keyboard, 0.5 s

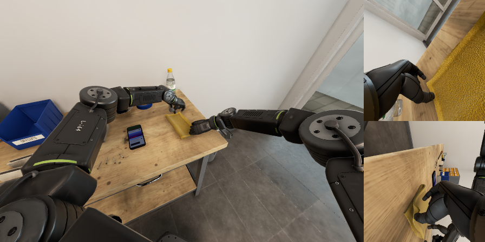R 67 464 441, -30 74 61, -90 -1 -43, 22, tips 13 15 105, 13 63 106, 5 36 62, -8 34 55, -18 33 50. L -20 469 618, -14 96 25, -87 0 -49, 23, tips 13 -15 105, 12 -64 105, 5 -36 62, -9 -34 55, -18 -33 50. Camera 500, 0 67 75, 100 0 0

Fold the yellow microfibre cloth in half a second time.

R> d9 r51 s7 k7 e22 j6 L> a1 r20 k1 q23 l5 x1
